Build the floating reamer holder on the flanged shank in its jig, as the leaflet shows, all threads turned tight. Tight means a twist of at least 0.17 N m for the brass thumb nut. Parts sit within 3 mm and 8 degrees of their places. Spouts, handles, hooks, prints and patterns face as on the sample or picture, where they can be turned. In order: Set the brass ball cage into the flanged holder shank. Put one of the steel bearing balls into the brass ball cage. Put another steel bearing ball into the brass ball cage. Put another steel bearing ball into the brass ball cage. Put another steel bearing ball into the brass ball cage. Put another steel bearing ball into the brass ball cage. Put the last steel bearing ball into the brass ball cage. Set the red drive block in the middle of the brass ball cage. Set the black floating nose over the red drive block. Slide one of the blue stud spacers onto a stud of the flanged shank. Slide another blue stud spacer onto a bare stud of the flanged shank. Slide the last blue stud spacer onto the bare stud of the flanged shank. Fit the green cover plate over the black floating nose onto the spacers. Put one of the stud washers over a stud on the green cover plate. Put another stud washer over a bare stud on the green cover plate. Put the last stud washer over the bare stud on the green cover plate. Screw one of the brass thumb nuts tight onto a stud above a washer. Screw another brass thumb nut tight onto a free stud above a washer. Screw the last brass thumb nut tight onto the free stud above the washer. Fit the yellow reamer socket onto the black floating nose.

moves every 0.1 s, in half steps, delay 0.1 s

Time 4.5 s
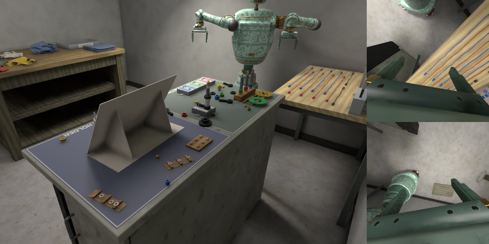C528 R533591808500600501402499519110e600554784 L703594740500600500598500481110e766552774

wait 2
B502499499
B503498498
L498500500 B505497497
R500500500 B506496496
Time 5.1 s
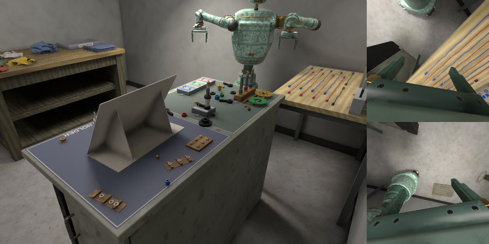C528 R532592807500600501402499519110e599554783 L701594739500600500598500481110e764552772

B508495495
B510495494
B511494494
B512493493
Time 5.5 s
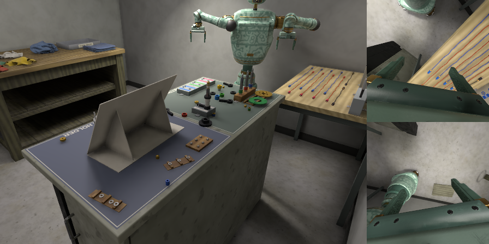C528 R528591806500600501402499521110e595554781 L696594735500600500598500479110e760552767

B514492492
B515491490
R498500500 B516490490
B518489489
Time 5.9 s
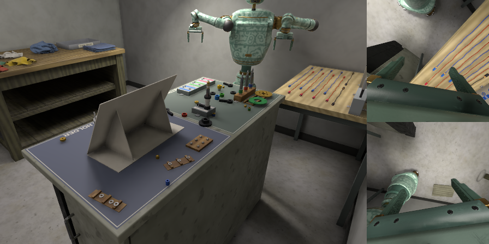C528 R522591804500600501403499524110e587554777 L688594729500600500597500476110e752552759

B519489489
B520488488
B521487487
B522487486
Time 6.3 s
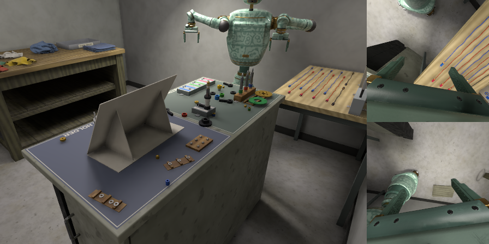C528 R513591802500600501404499527110e577554772 L676594720500600500596500473110e741552748

B523487486
B524486485
B525485485
B526484484
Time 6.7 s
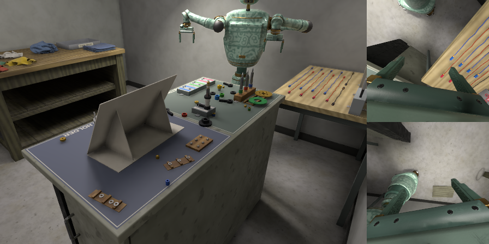C528 R504591800500600501405499531110e568554769 L663594712500600500595500469110e732552739

B527484484
B527484484
B527484484
B527484483
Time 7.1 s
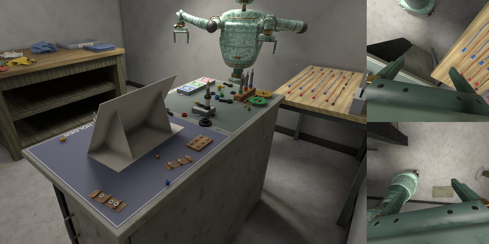C528 R490591798500600501407499536110e551554762 L645594701500600500593500464110e712552723

B528483483
B528483483
B528483483
B528483482
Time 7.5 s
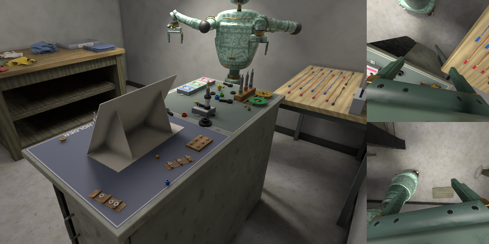C528 R477592797500600501409499541110e537554758 L626594692500600500591500459110e695552710

B528483483
B528483483
B528484483
B528484483
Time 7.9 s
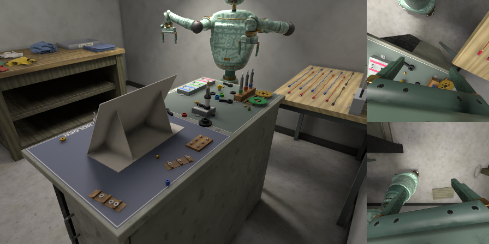C528 R464592796500600501411499546110e522554754 L608594684500600500589500454110e678552698

B527484483
B527484484
B526484484
B525485485
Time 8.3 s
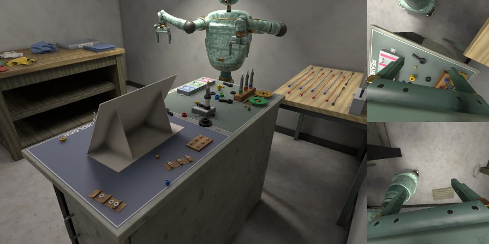C528 R452592796500600501413499550110e507554751 L590594677500600500587500450110e660552688

B525485485
B524486485
B523486486
B522487487
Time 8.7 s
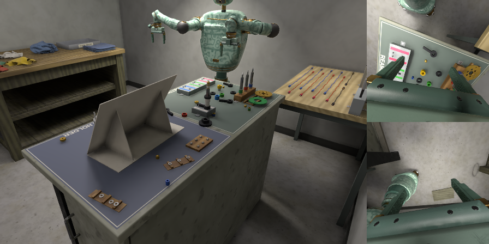C528 R442592797500600501415499553110e497554750 L575594672500600500585500447110e648552681

B521487487
B520488488
B519489489
B517490489
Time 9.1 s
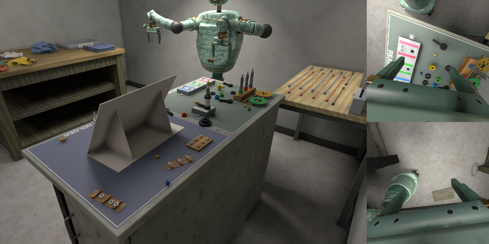C528 R433592797500600501418500557110e486554749 L561594668500600500582500443110e633552674

B516491490
B515491491
B514492492
B512493492
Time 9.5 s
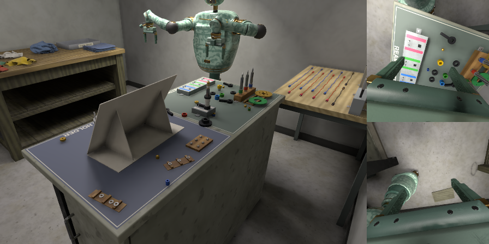C528 R425592798500600501419499559110e475554748 L548594664500600500581500441110e620552668

B510494493
B509494495
B508495496
B506497496
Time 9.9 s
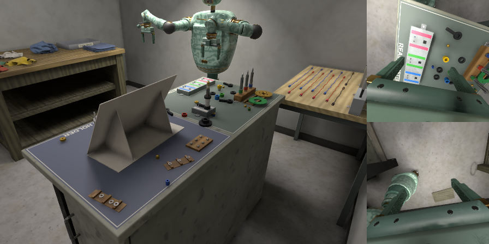C528 R420591799500600501420499561110e470554748 L542594663500600500580500439110e613552665

B504498497
B503498498
hold
hold
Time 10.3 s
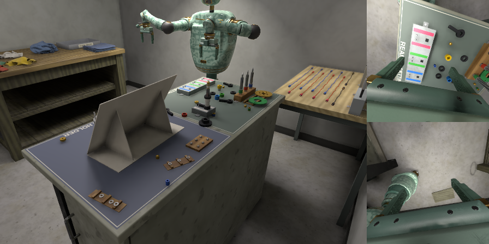C528 R419591799500600501421499561110e468554748 L540594662500600500579500439110e611552664

hold
hold
L514498494500506500500
L528496484500512500500
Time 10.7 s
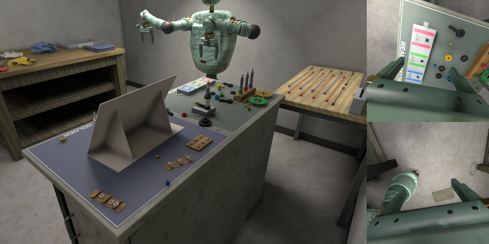C528 R419592799500600501421499561110e468554748 L541594662500600500578500438110e612552664

L552492470500520500500
L572488460500528500500
L586482452500530500500
L592478445500530500500
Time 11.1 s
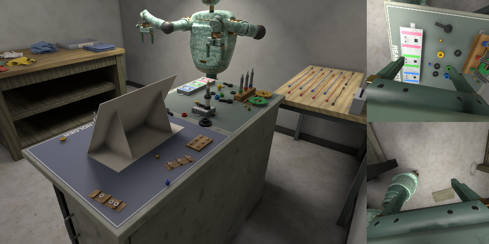C528 R419591799500600501421500561110e468554748 L555591653499600500565500424110e625553667

L594480447500526500500
L596488449500524498500
L598498451500522498500
L600506451500522498500
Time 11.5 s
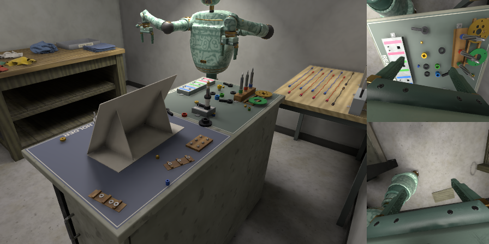C528 R419591799500600501421500561110e468554748 L573588643499600500551501414110e635553671

L602518455498522498500
L598526457498520500500
L596534459500520500500
L592544461500522498500
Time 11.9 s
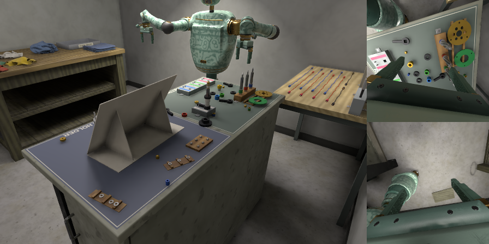C528 R419591799500600501421500561110e468554748 L597594632499600501535501406110e650555679

L588554462498522498500
L582560462498522500500
L576568464500524500500
L568578464500524500500
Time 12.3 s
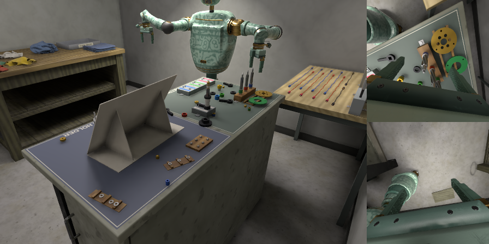C528 R419591799500600501421500561110e468554748 L615608624500600501518501402110e655556684

L558586464498524500500
L550590466498522500500
L536588474498518500500
L522582482498514500500
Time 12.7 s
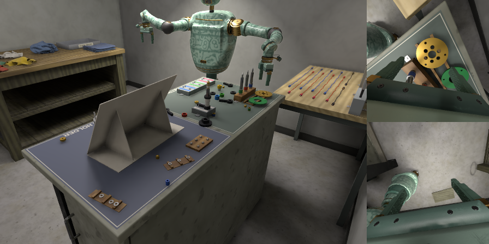C528 R419591799500600501421499561110e468554748 L626627616500600501503501400110e653560682

L508564492
L500542498
L496520500
hold
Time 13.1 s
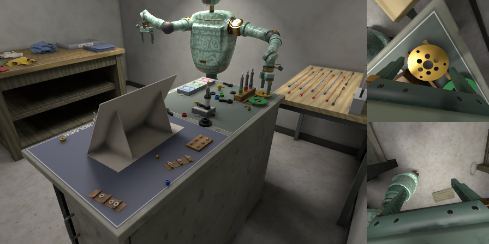C528 R419591799500600501421499561110e468554748 L628636615500600500499500400110e651563681

L498500502
hold
hold
L496500498
L492502496
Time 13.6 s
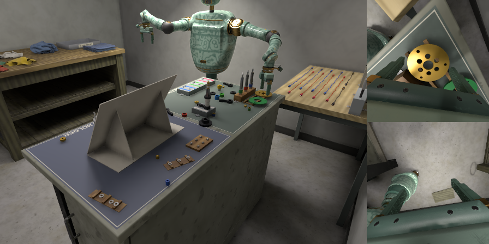C528 R419591799500600501421499561110e468554748 L627637615500600500500500400110e651563681

L494506498
L498510500
L502512502
L502510502
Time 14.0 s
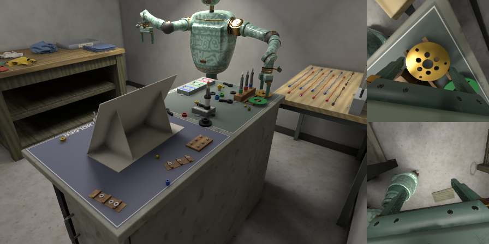C528 R419591799500600501421499561110e468554748 L626638614500600500500500400110e650564680

L500506500
L500506500
hold
hold
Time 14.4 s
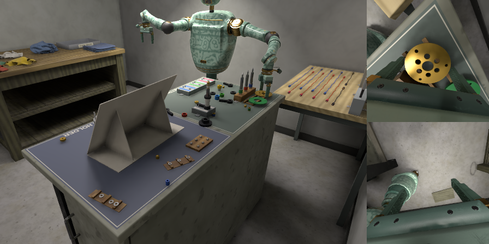C528 R419591799500600501421499561110e468554748 L626640614500600500500500400110e650565680

L500500500500500500460
L500500500500500500460
L500500502500500500490
L500500502500500500490
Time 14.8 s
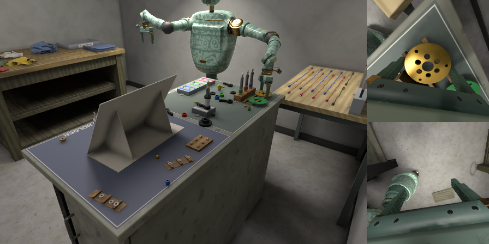C528 R419591799500600501421499561110e468554748 L626640614500600500500500400107e650565680

L500500500500500500490
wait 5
L500486500
L500468500
L500440500500498500500
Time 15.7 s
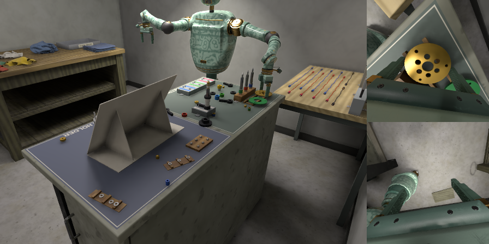C528 R419591799500600501421499561110e468554748 L626639614500600500500500400107e650565680

L500416502
L498400502500496500500
L500392500500492500500
L498390502500492500500
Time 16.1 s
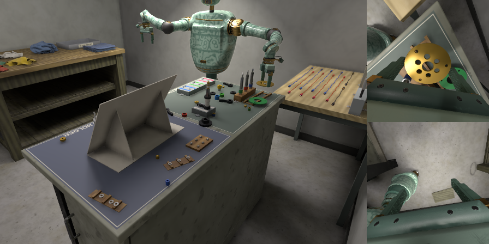C528 R419591799500600501421499561110e468554748 L626618614500600500503500400107e653559682

L494392504500494500500
L478398514500492500500
L456408524500492500500
L434434536502492500500
